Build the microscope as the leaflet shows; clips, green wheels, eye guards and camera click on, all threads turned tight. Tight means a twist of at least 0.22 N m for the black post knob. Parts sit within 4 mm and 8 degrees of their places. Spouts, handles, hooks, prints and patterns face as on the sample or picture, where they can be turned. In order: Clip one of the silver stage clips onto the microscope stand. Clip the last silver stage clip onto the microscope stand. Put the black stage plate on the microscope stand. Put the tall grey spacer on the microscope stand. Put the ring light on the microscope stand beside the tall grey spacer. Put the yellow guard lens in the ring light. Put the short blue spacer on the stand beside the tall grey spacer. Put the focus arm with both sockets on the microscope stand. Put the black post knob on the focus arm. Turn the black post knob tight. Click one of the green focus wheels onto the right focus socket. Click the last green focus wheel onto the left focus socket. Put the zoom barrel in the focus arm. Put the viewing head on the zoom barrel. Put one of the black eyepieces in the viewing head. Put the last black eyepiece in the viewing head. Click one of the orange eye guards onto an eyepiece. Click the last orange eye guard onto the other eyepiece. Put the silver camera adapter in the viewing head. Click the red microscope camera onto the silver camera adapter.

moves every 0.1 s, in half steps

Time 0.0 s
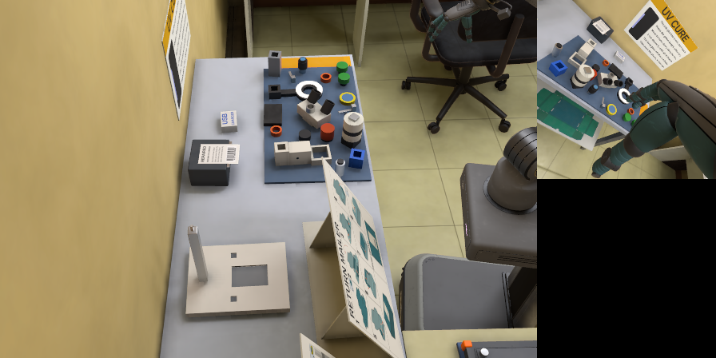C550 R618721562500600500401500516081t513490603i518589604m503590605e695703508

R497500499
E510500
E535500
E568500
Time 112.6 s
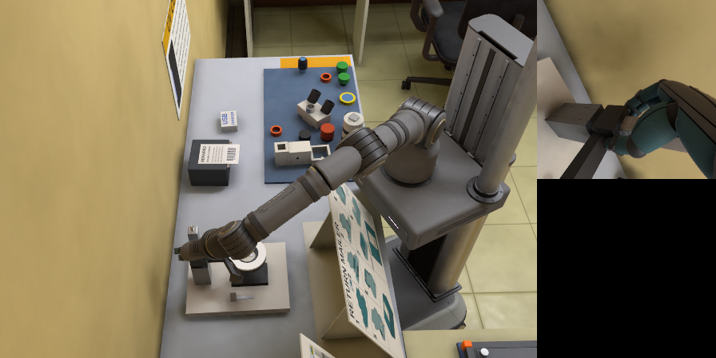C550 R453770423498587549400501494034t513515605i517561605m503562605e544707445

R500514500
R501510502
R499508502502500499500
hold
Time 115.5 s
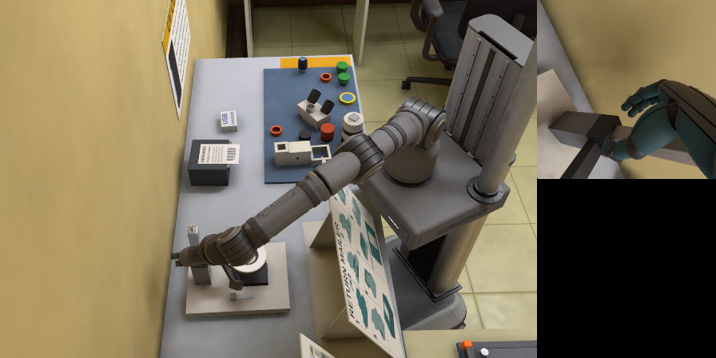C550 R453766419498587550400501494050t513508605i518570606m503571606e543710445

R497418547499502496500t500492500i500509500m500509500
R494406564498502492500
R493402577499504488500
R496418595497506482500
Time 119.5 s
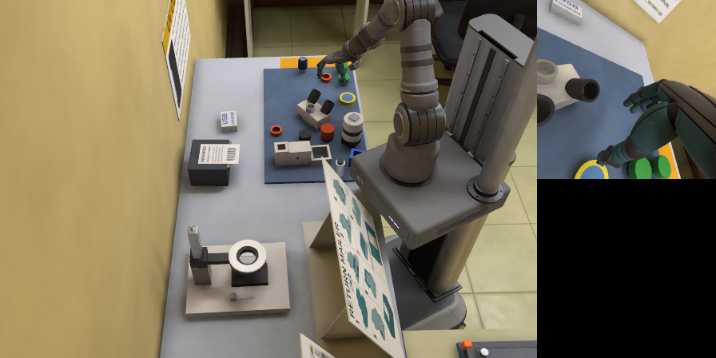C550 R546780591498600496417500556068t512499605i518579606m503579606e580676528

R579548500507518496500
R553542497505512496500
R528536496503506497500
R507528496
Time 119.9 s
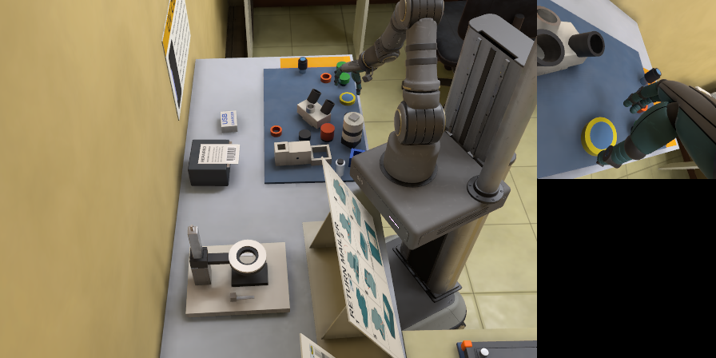C550 R557787591499600499422499563068t512499605i518579606m503579606e584678531

R499514498
hold
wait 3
R497498497
hold
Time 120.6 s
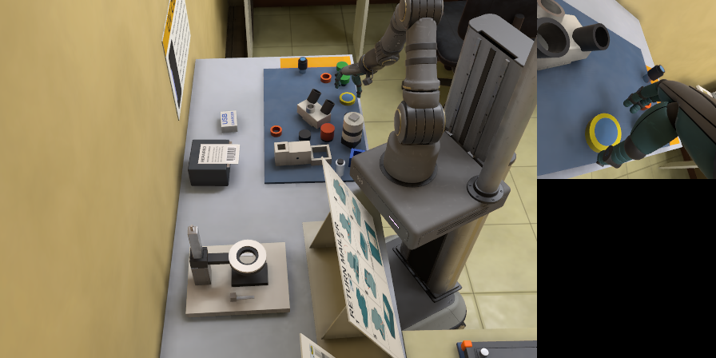C550 R557790591499600500422500563068t512499605i518579606m503579606e585679532

hold
R498500499
R498500499
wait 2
R498518499
R499536498
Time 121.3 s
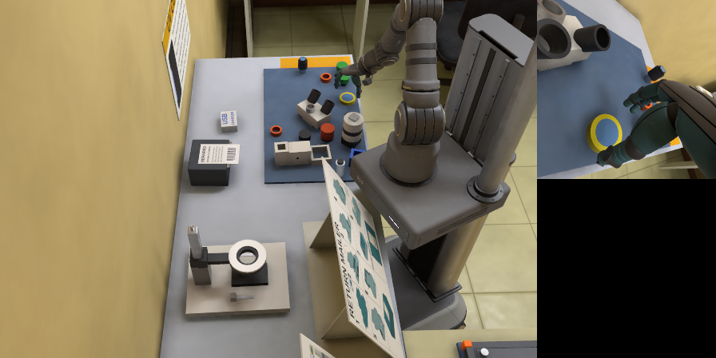C550 R557791591499600500422500563068t512499605i518579606m503579606e585679532

R499542498
R499536498501500498500
R498520499
hold
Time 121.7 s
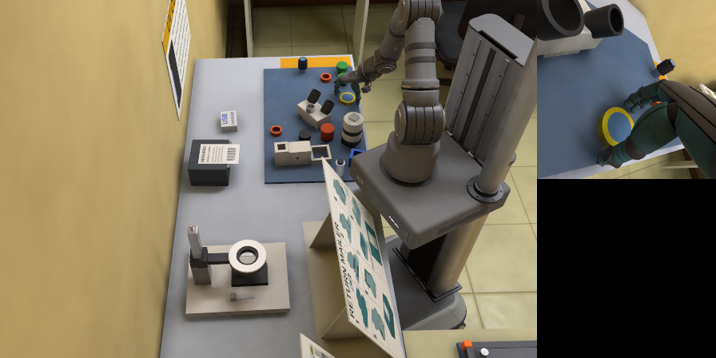C550 R557797591500600500422500563068t512499605i518579606m503579606e585683537

hold
R499500498t500501500i500498500m500498500
Rt500504500i500496500m500495500
hold
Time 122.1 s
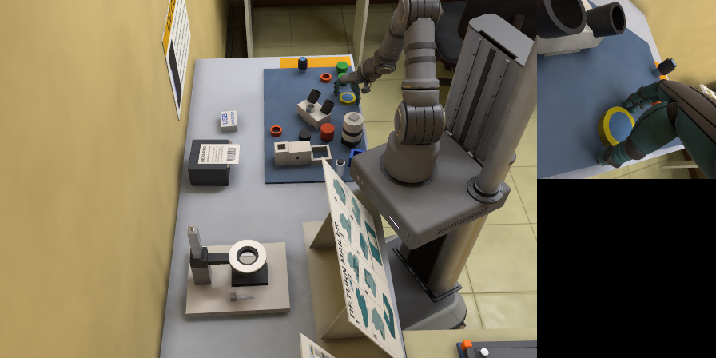C550 R557798591500600500422500563065t512500605i518578606m503578606e585683537

Ri500496500m500495500
Rt500503500i500496500m500495500
Rt500503500i500496500m500495500
Rt500503500i500496500m500495500
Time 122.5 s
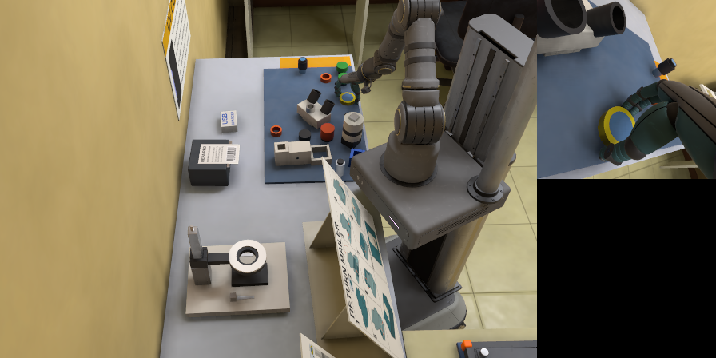C550 R557798590500600500422500563057t513504605i518573606m503572606e585683537

Rt500503500i500496500m500495500
Rt500503500i500496500m500495500
Rt500503500i500495500m500495500
Rt500499500i500496500m500499500
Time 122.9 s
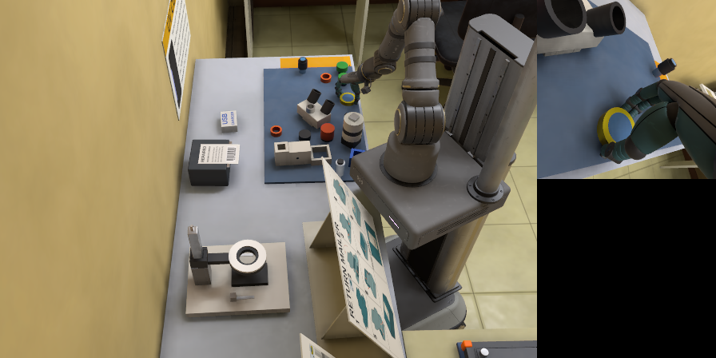C550 R557798590500600500422500563049t513506605i518568606m503567606e585683537

Ri500495500
Rt500504500i500498500m500498499
Rt501512499i500496499m500496499
Rt501519498i500492498m500494498
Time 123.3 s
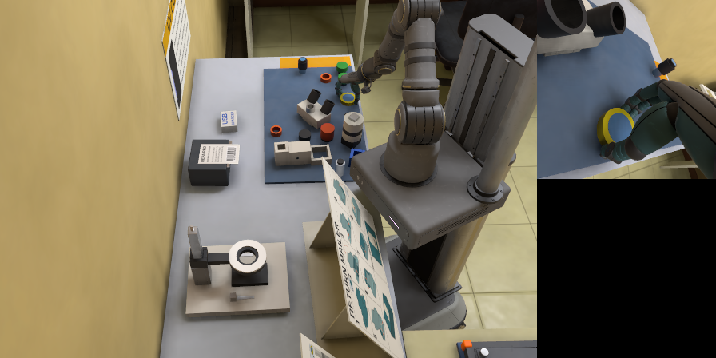C550 R557798590500600500422500563048t513506605i518566606m503566605e585683537

Ri500491498
Rt501518498i500489498m500492498
hold
hold
R498480501t500517498m501492499
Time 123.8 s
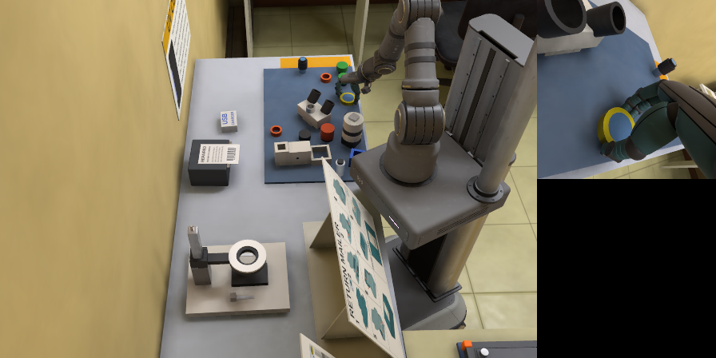C550 R557798590500600500422500563045t513508605i518566605m503566605e585683537

R494458500
R478430496500498500500
R458414491500496500500
R437402485500492500500
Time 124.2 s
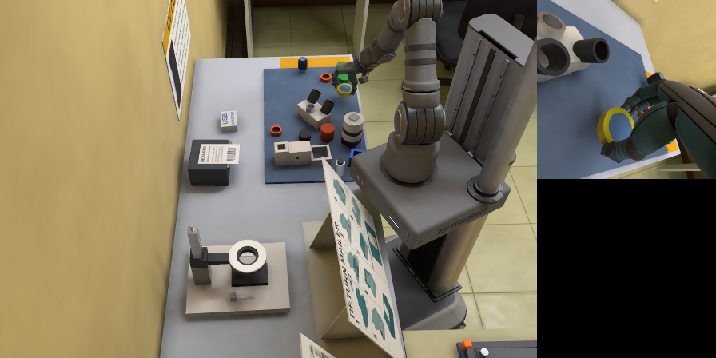C550 R554787590500600500422500562046t513508605i518566605m504566606e583677530

R423402478500490500500
R410412468500490500500
R399426458500490500500
R389446449500488500500
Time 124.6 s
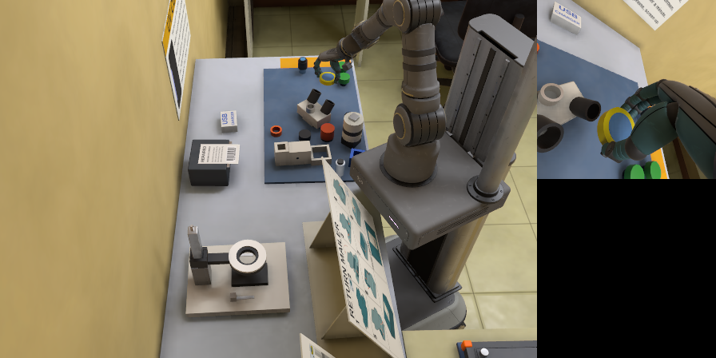C550 R536770584501600501417500556046t513508605i518566605m504566606e578671518

R383462442498486501500
R384478436498486501500
R384488429500486500500
R388496422500486500500
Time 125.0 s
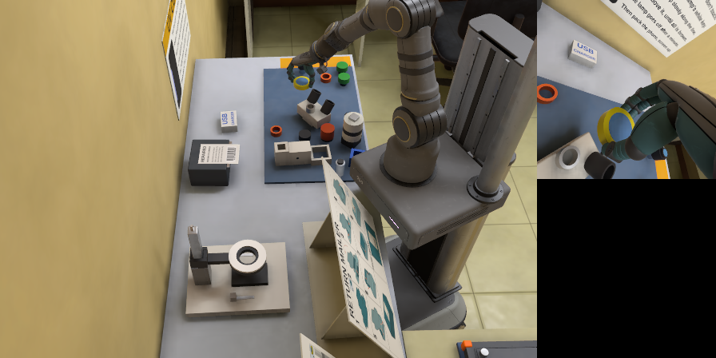C550 R516766572501600500413501549046t513508605i518566605m504566606e574669512

R393498416501486502500
R399496410501488502500
R404496405500488500500
R409494399500486500500
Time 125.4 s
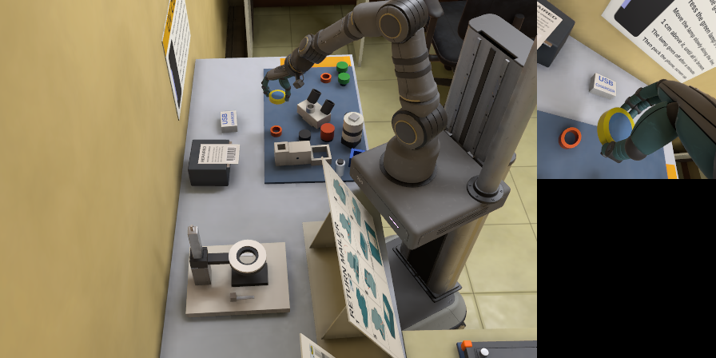C550 R500766558500600501410500543046t513508605i518566605m504566606e569669508

R412494396500486500500
R419494392500486500500
R424494389500486500500
R431494383500486500500
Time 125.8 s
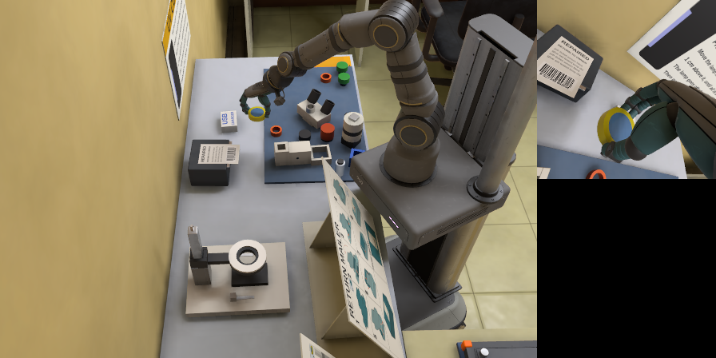C550 R484765537501600501406500533045t513508605i518566605m504566606e563669502

R438494378500486500500t502518498i499490499m500492498
R445494374500486500500
R451494373498488501500
R458492370498488501500
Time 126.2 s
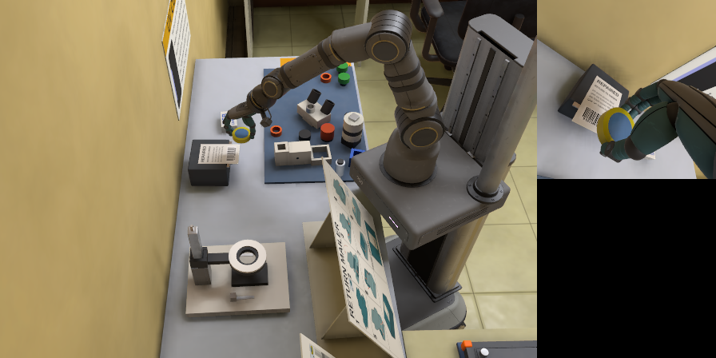C550 R474764515501600501403500526045t514508605i518566605m503565605e559670492

R464494369500486500500
R472494367500486500500
R478494365500486500500
R486494365500488500500
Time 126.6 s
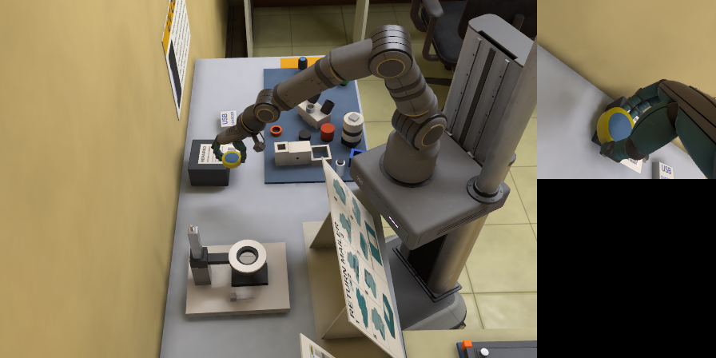C550 R469763494501600501402501519045t514508605i518566605m503565605e558671481

R494494364500488500500
R501494365500486500500t500518498
R507494365500486500500
R514496367500486500500
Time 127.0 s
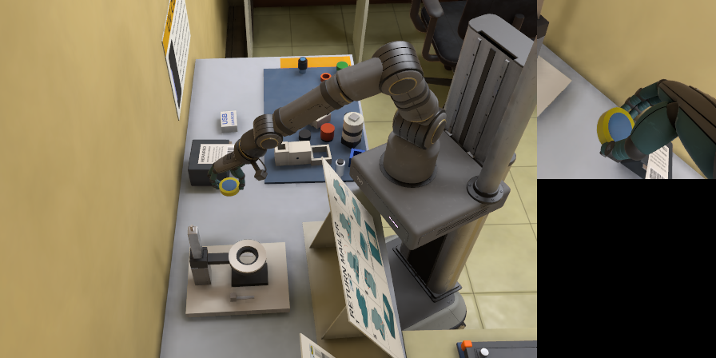C550 R469762467501600501400501510045t514508605i518566605m503565605e561673470

R518494368500488500500
R525496370500488500500
R531498370498488501500
R537504377500488500500
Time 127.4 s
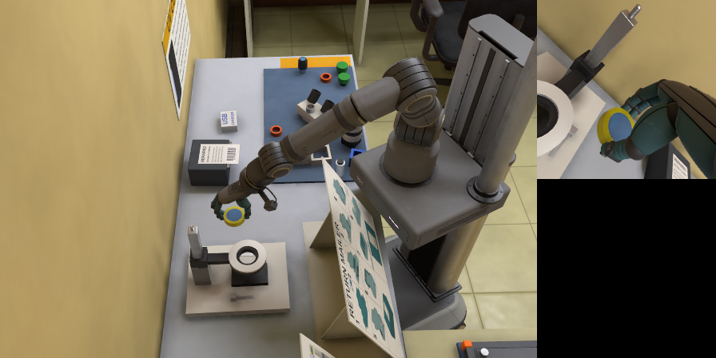C550 R474762443500600501400500502045t514508605i518566605m503565605e566675460

R538508385500488500500
R537514404500490500500
R532516422498492501500
R522522454t499518498
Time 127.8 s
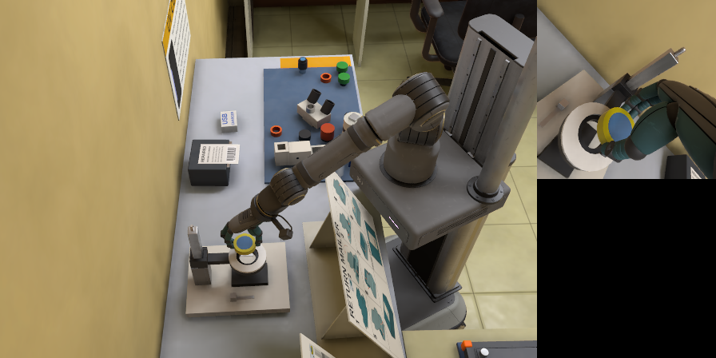C550 R481764426500600501400500496045t514508605i518566605m503565605e570678453

R510524478
R503518495499498498500
hold
hold
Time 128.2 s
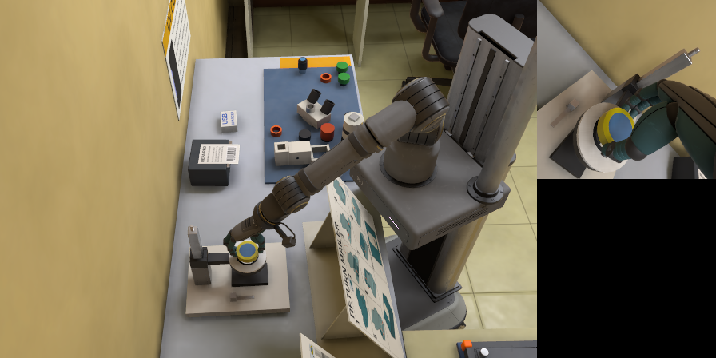C550 R481767424501600501400501495045t512508605i518565605m503566605e570680451

R499500502500500500500
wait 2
R499504502499500496500
R497508505500500492500
R495510506499500490500
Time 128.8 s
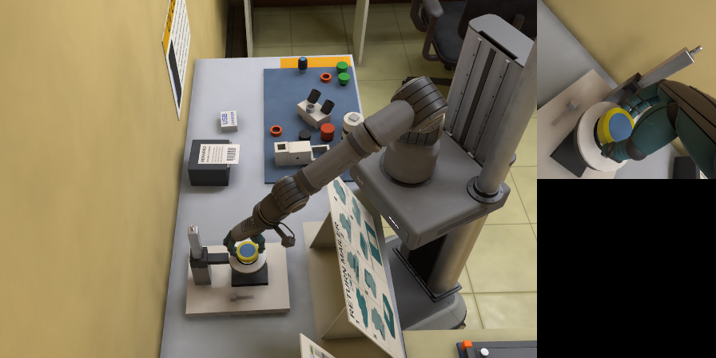C550 R481768425502600501400502495045t512508605i518565605m503566605e569680451

R495510506497500490500
R499510502
R499510502
R495506504
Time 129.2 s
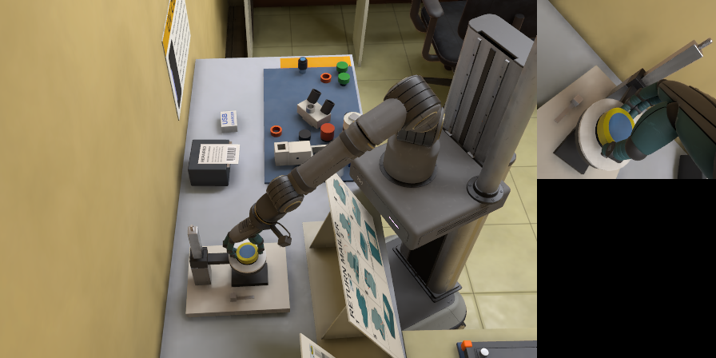C550 R481770425507600500400507495045t512508605i518565605m503566605e566680452

R493504504
R494502502501500504500
R498502501503500510500
R502504499504500513500t502518498
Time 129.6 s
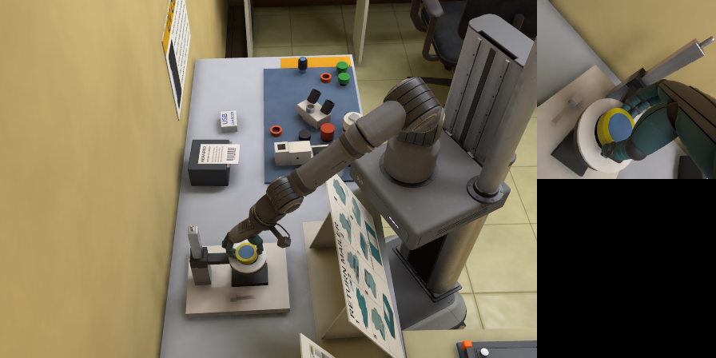C550 R481771425505600501400505495045t512507605i518565605m503565605e567681451

R502504499504500513500
R502506501
R502506501
hold
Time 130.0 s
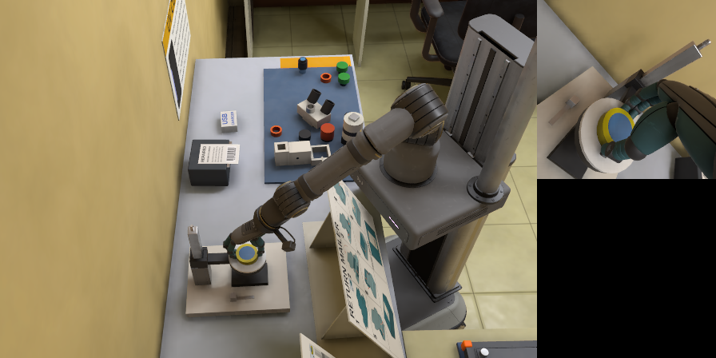C550 R481771425499600502400499495046t513507605i518565605m503565605e570682449

hold
Rt500514499i499493499m500494499
Rt500505500i500497500m500498500
Rt500499500i500501500m500501500
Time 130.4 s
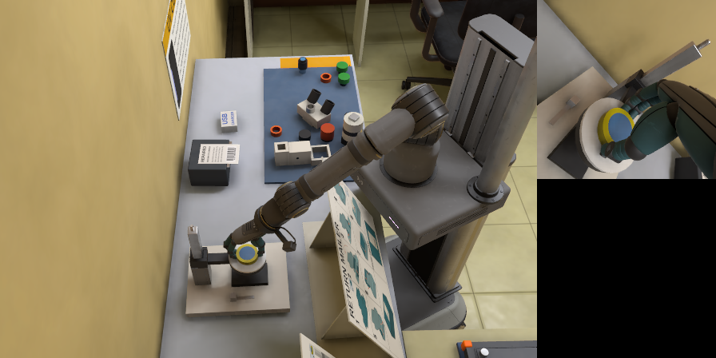C550 R481771425498600502400498495047t513507605i518566605m503565605e570682449

Rt500499500i500501500m500501500
Rt500499500i500502500m500502500
Rt500498500i500503500m500503500
Rt500495500i500509500m500508500
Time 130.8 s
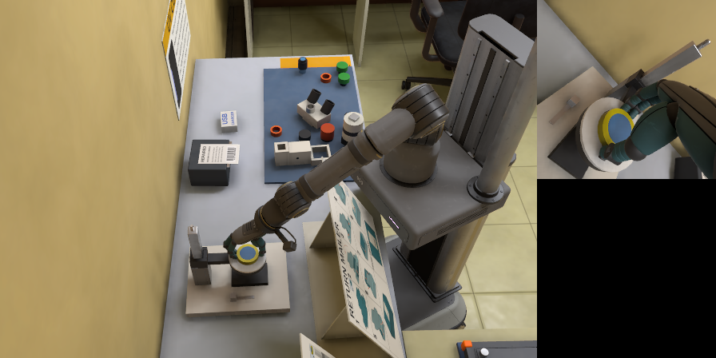C550 R481771425498600502400498495051t513504605i518567605m503567605e570682449

Rt500493500i500513500m500513500
Rt500496500i500513500m501513500
Rt500501500i500510499m501510499
Ri500503500
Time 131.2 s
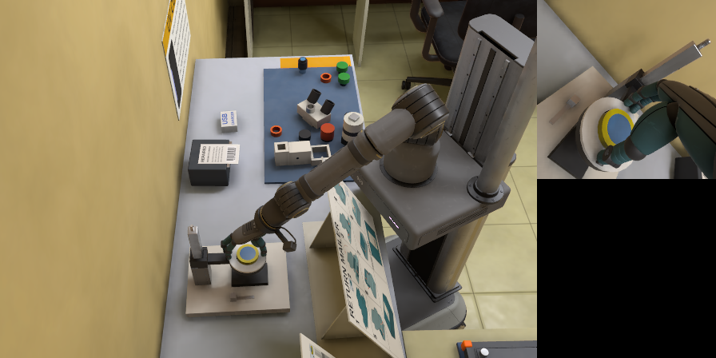C550 R481772425498600502400498495068t513500605i518581605m504580605e570682449

Ri500498500m500504500
Ri500496501
Ri500496500m500497501
Ri500496500m500495500
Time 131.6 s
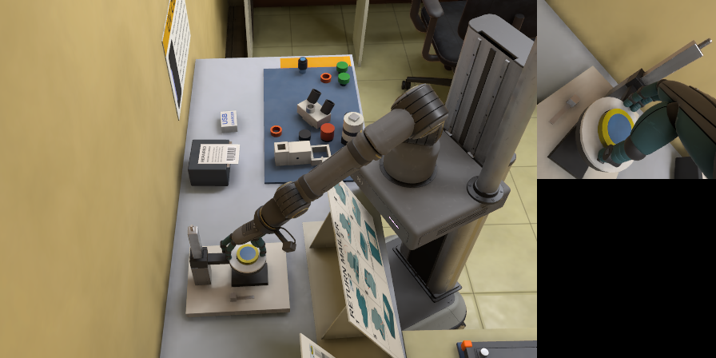C550 R481772425499600502400499495066t513502605i518578605m504581605e570682449

Ri500496500m500495500
R500498500m500496500
R501486502m500496500
R501474504500502500500i500497500m499495500
R497468518498508499500i500499500
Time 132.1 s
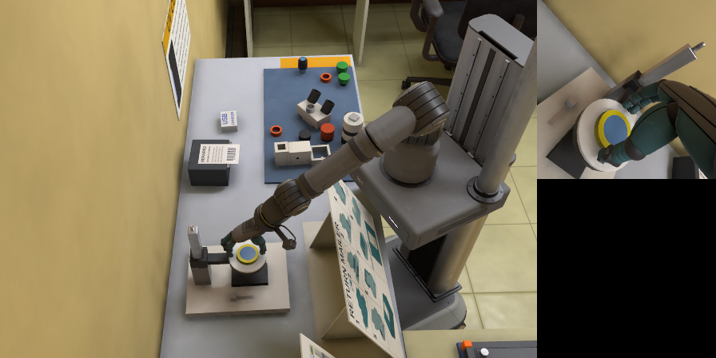C550 R481769426499600502400499496062t513502605i518575605m503576605e571681449

R493474533496516495500i500501500m500499500
R487484556493526490500m500501500
R485492571490534488500t499502500i500499500m500498500
R486500581490540488500i500497500m500499500
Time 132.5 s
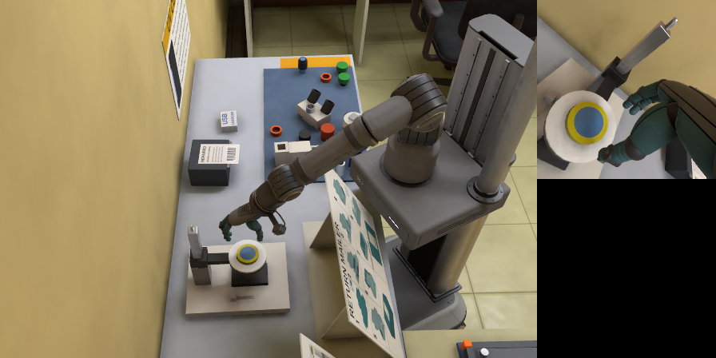C550 R480766434503600499401504510061t513502605i518576605m503576605e570679453

R489504584490542488500t500508500i500494500m500497500
R493508585490544486500t500501500i500499500m500499500
R497508584490544486500t500507500i500496500m500497500
R501508583490544488500t500499500i500502500m500501500
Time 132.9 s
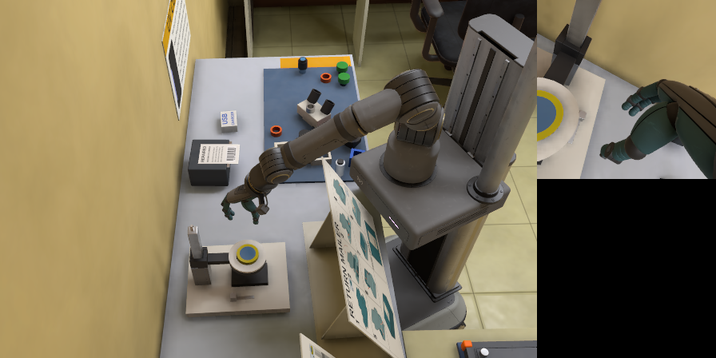C550 R479768450511599489409514538052t513507605i518571605m503573605e566678455

R502508580490542488500m500501500
R504508580490542488500t500497500m500501500
R506508579488542489500
R510508578490544488500
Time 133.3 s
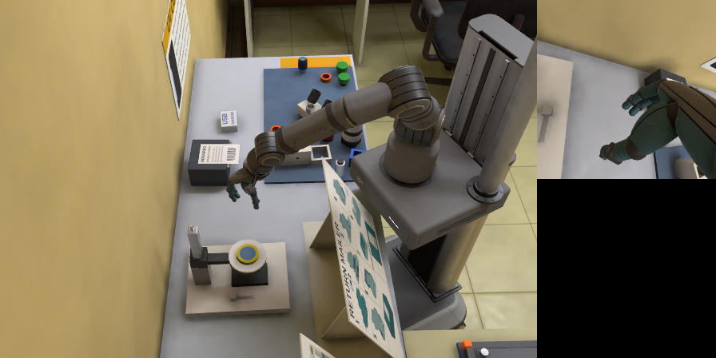C550 R480769464513597479423523559056t513505605i518573605m503574605e563677458

R511506576491544490500
R515506575491544490500
R517506572491544490500e486502508
R520506571489544491500e486502508
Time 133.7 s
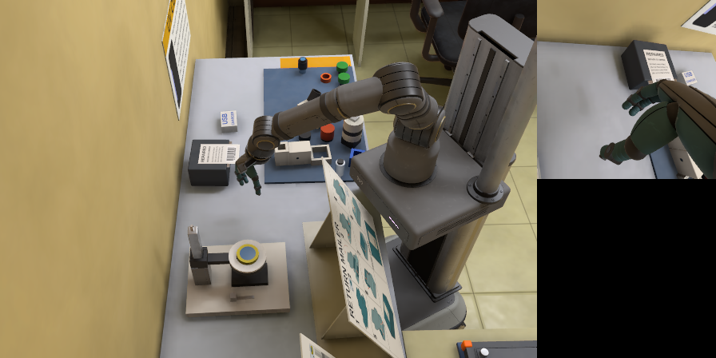C550 R483770477512595470444532577056t513505605i518573605m503574605e560677460

R522504569491542490500
R523504566491542490500
R525504564491544490500
R528502563491544490500
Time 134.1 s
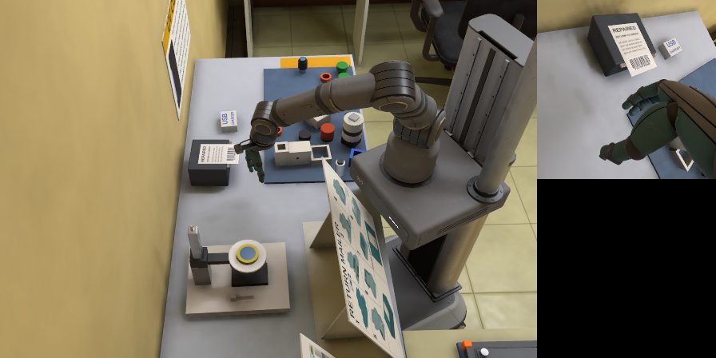C550 R487771489508592461468539586056t513505605i518573605m503574605e558677462

R530502560491544490500
R531500558491544492500
R533500557491544492500
R534500555491544492500
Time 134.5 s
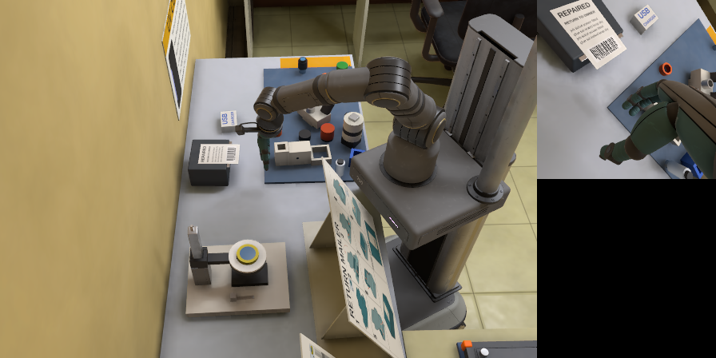C550 R493771499501589455495545589056t513505605i518573605m503574605e556677465

R536500552491544490500
R537500548491544490500
R539500547491544490500
R538500545491542492500
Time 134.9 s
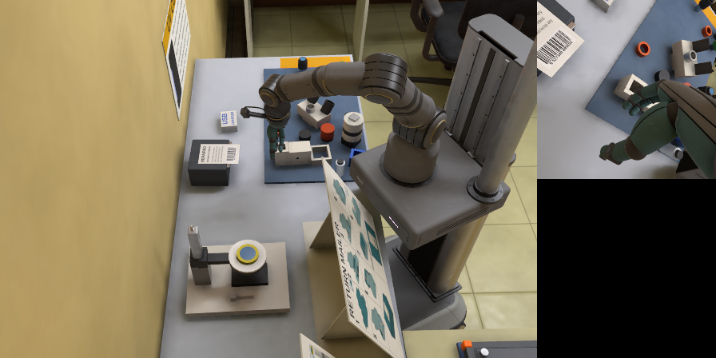C550 R498771506494587451519550585056t513505605i518573605m503574605e554677468

R539498543491544492500
R541498540491544490500
R542500538491544490500
R542502536491544490500
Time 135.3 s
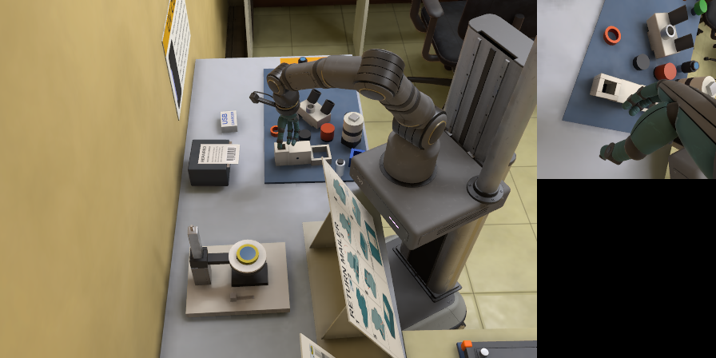C550 R506771515483584449546553571056t513505605i518573605m503574605e552677471

R541502534491542492500
R542502531491544490500
R541502528491540490500
R528502517494528493500
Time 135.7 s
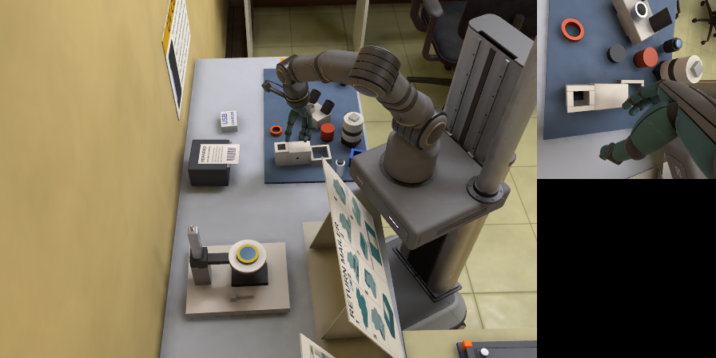C550 R514771520474582450566553553056t513505605i518573605m503574605e550677473

hold
hold
hold
R513502509497516497500
R530504516494530493500
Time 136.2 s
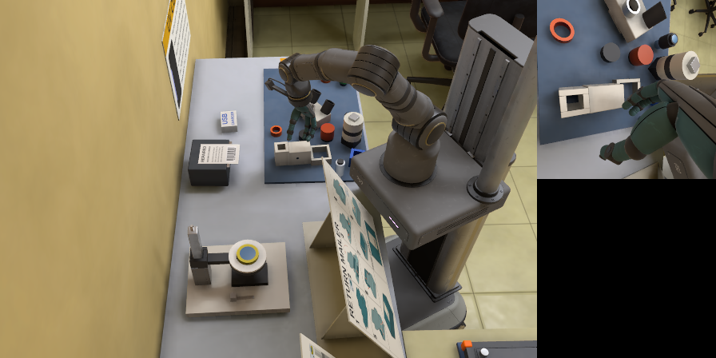C550 R515771521473582450568553551056t513505605i518573605m503574605e550677474

R542504523491542490500
R543504521491544490500
R543504519491544490500e483510513
R542504515491544490500
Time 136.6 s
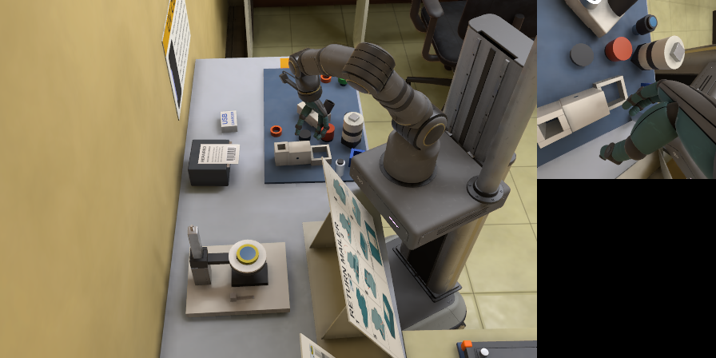C550 R521772524465581454581551529056t513505605i518573605m503574605e548678477

R542504515489544491500
R541504513489542491500
R541504511488542489500
R540504509488542489500
